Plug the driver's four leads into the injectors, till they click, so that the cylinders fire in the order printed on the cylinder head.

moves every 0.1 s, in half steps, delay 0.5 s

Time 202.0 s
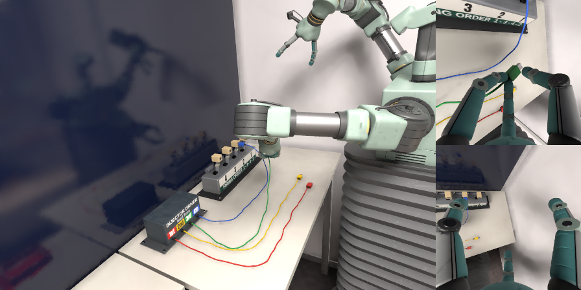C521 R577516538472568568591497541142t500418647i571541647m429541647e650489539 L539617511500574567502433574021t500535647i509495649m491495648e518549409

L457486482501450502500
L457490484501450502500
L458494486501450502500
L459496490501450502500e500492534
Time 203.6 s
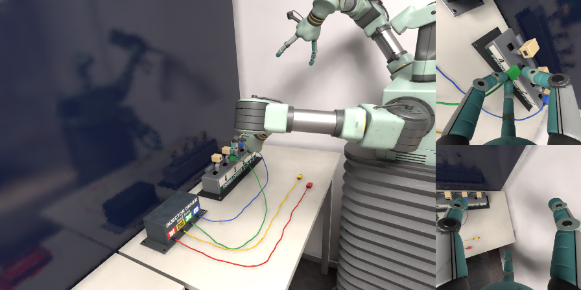C521 R577516539472568568591497541142t500418647i571541647m429541647e650489539 L505615505442573535439432540021t500535647i509495649m491495648e519548421

hold
hold
L498500501499500498500
L497500503497498497500
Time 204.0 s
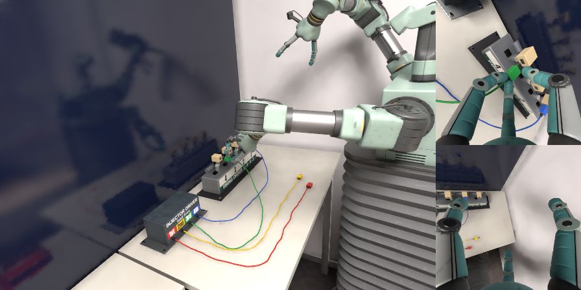C521 R577516538472568568591497541142t500418647i571541647m429541647e650489539 L502615507441573534438432538021t500535647i509495649m491495648e519549422

L493502504496498495500
L492502507498498494500
hold
hold
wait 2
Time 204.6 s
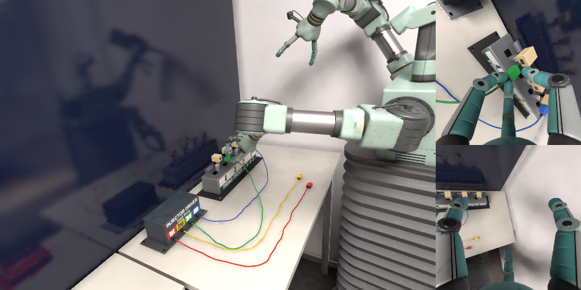C521 R577516539472568568591497541142t500418647i571541647m429541647e650489539 L502616507441574533437433539021t500535647i509495649m491495648e519549423

L500496500
L499498503501500502500
L495498504
L495498506
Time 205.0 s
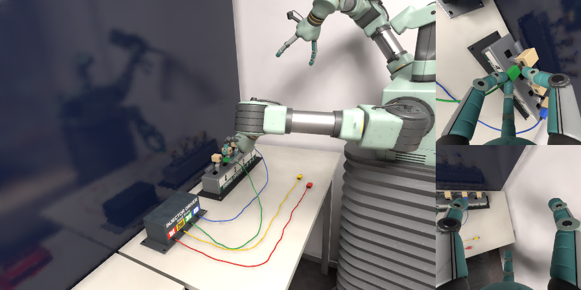C521 R577516539472568568591497541142t500418647i571541647m429541647e650489539 L500616508443575533435434539021t500535647i509495649m491495648e519550423

L493498504501500502500
L493496504
L493496504501502502500
L493494504
L493494504502502499500i498502498m501503498
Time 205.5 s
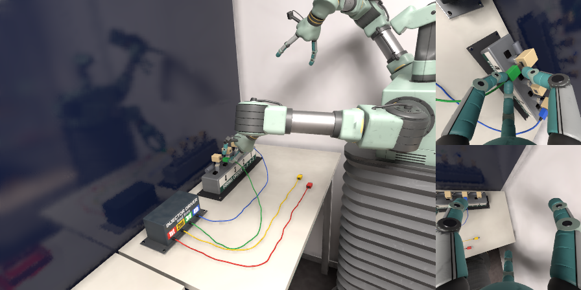C521 R577516538472568568591497541142t500418647i571541647m429541647e650489539 L500616508443575533436434538021t500535647i509495649m491495648e519550423

Li498504498m500505498
Li497505497m500507498
Li496508497m502508497
Li495509496m505509496
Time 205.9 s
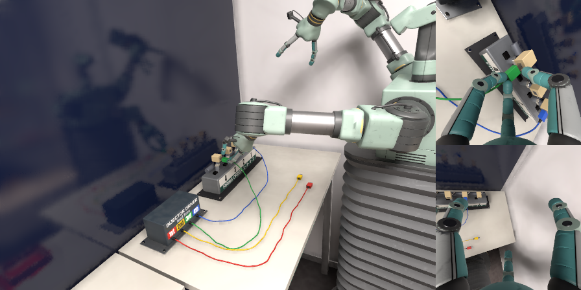C521 R578516538472568568591497541142t500418647i571541647m429541647e650489539 L499616509442575533436433539022t500535647i510494649m492494648e519551424

Li495509496m507507496
hold
hold
L489492504m505497498
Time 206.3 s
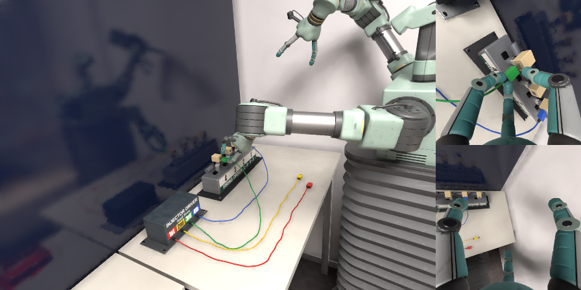C521 R577516538472568568591497541142t500418647i571541647m429541647e650489539 L498616509443575534436434539023t500535647i510494648m489495648e519551423

L481488506500500500500m508496497
L474484510m511495496
L469484516499500498500m513497495
L466482519m513503494
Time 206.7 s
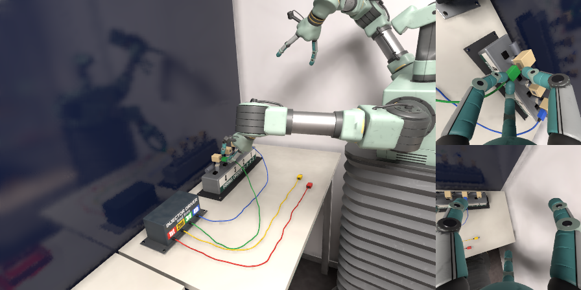C521 R578516538472568568591497541142t500418647i571541647m429541647e650489539 L499616509443575534436434539022t500535647i510496648m489498648e519551423

L463482522501500502500m512510494
L459484523
L459486523
L461488523
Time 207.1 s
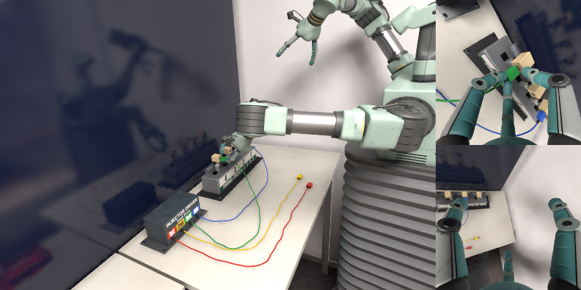C521 R578516538472568568591497541142t500418647i571541647m429541647e650489539 L497615510444576533435435539025t500535647i513493649m493491647e519551423

L466492519m507514495
L475498514
L483504507
L496510499i493513497e498502494
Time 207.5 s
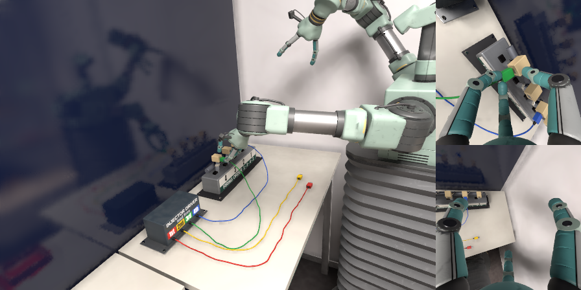C521 R579516538472568568591497541142t500418647i571541647m429541647e650489539 L495613511445578532434437540034t500535647i516486651m496483648e520550425

L504514492
L511514488
L513512488
L509508489
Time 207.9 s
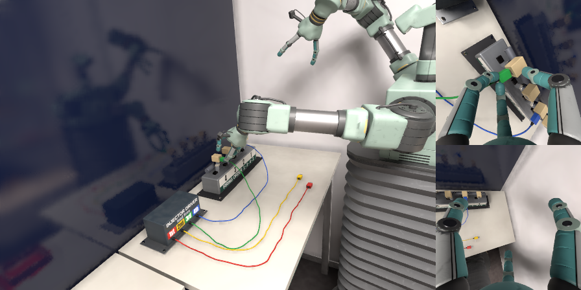C521 R578516538472568568591497541142t500418647i571541647m429541647e650489539 L494613511446578532433437540038t500535647i516482651m496479648e520550426

hold
Li495504498m510506495
Li495504498m510506495
Li494504498m510506495
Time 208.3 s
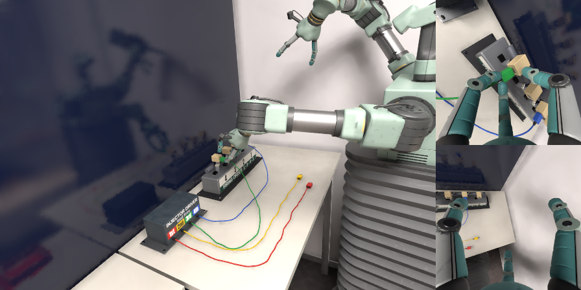C521 R577517539472568568591497541142t500418647i571541647m429541647e650489539 L496615511445576533435436540028t500535647i514490650m494488648e519550424

L499498496i494505497m510507494
L496496499
L490494503
L484490509
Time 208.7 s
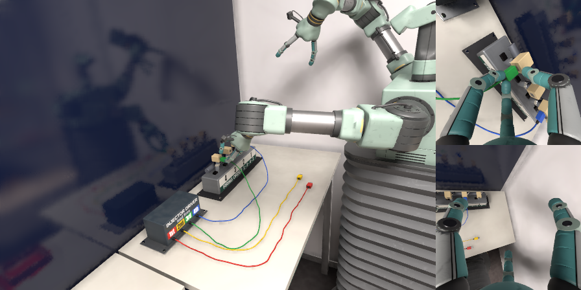C521 R577516539472568568591497541142t500418647i571541647m429541647e650489539 L497616510444576534435435540024t500535647i513494649m494492648e519550423

L477486513
L470484518i493507496m509509494
L465484521i493511495m508512494
L461484523i492512495
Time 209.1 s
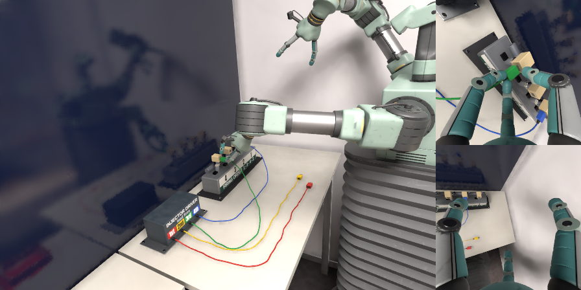C521 R578516539472568568591497541142t500418647i571541647m429541647e650489539 L497616510444576533435435540023t500535647i513495649m494493648e519550423

L455484524
L453484525
L451482524i495513497
L453486523
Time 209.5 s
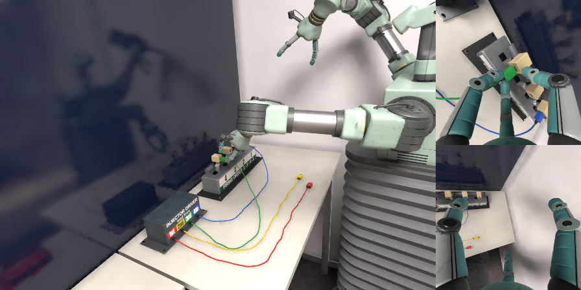C521 R578516538472568568591497541142t500418647i571541647m429541647e650489539 L496614511445577533434436540029t500535647i515489650m494488648e519550425

hold
L461494516
L468498512
L478502505
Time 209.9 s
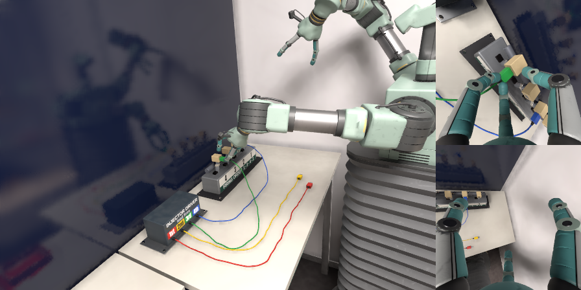C521 R579516538472568568591497541142t500418647i571541647m429541647e649489539 L494613513446578532433438540037t500535647i514481651m493481649e520550427

L489508499
L500512494
L507514489
L510514486
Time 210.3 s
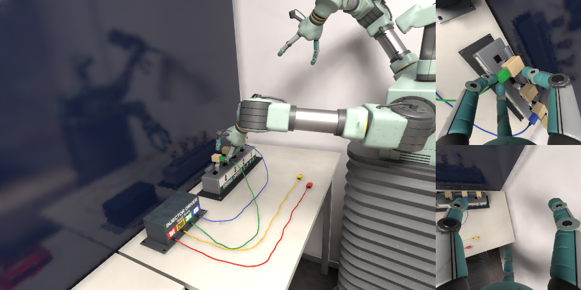C521 R579516538472568568591497541142t500418647i571541647m429541647e649489539 L493612513447579531433438541041t500535647i514477651m494478649e520550427

L512512486
L511508488m508512494
Li496506498
Li496504498
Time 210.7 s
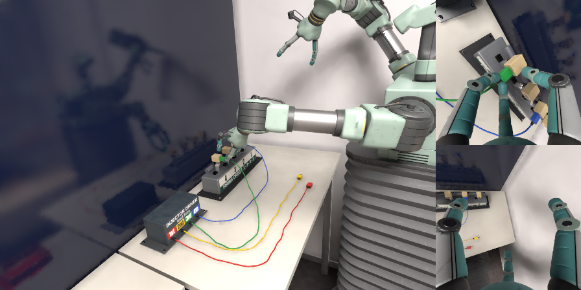C521 R578516539472568568591497541142t500418647i571541647m429541647e649489539 L495614512445577532434436540028t500535647i514488650m493489649e519550426

Li496504498m508506495
Li496504498m508507495
hold
Li501491499m494496500
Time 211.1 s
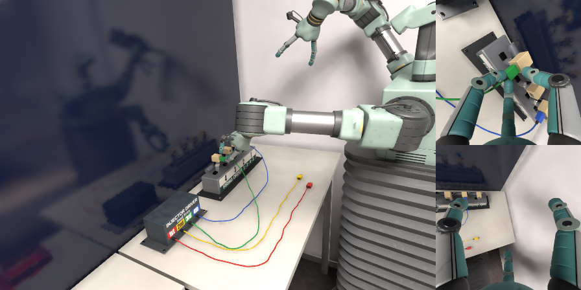C521 R577517539472568568591497541142t500418647i571541647m429541647e650489539 L497616511444576533435435540022t500535647i513497649m493498647e519551424

Li502485499m493495500
Li501483499m493494500
Li500493499m495496501
Li499504499m499498500
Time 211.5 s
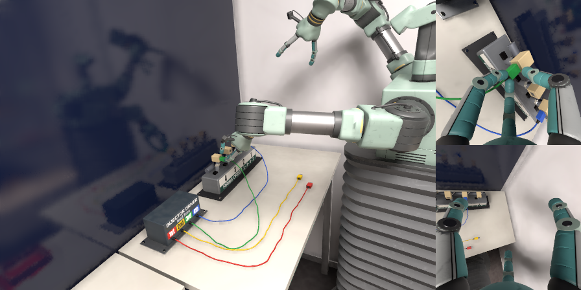C521 R578516539472568568591497541142t500418647i571541647m429541647e650489539 L497616510444576534435435540020t500535647i513499649m493500647e519551424

Li499509499m501499500
hold
hold
Li500502500
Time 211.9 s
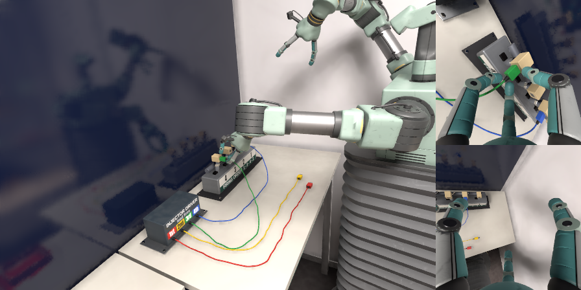C521 R577516538472568568591497541142t500418647i571541647m429541647e650489539 L497616510444576534435435539031t500535647i513484647m487494647e519551424

hold
hold
L511492495
L522486491
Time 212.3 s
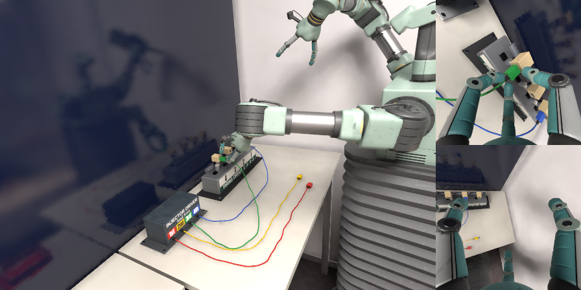C521 R577516539472568568591497541142t500418647i571541647m429541647e650489539 L497616510444576533435435539026t500535647i512493646m488493647e519551424

L547480483500506500500e502478493
L571476478500512500500
L589480477500526500500
L596486479500536500500
L593492482500544500500
L588496485500548500500
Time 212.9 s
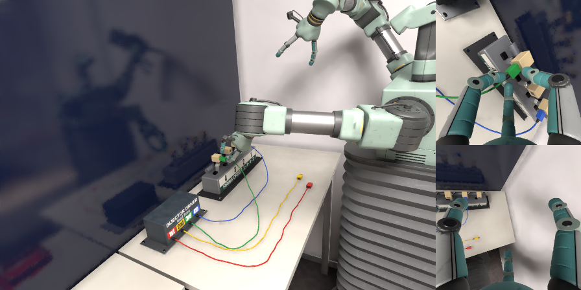C521 R577516539472568568591497541142t500418647i571541647m429541647e650489539 L499615509444576534435435540026t500535647i512493646m488493647e519549423

L580500488500550500500
L575504491500550500500
L571508493500550500500e496512468
L567508494500550500500e497508471
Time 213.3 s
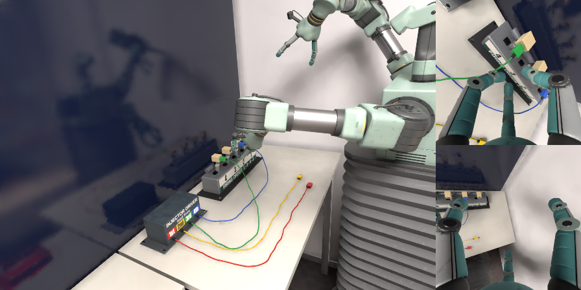C521 R578516538472568568591497541142t500418647i571541647m429541647e650489539 L515612506451575544445434551026t500535647i512493646m488493647e519547418

L565510494500550500500
L563510495500550500500
L561514496501550497500
L561516496501550497500
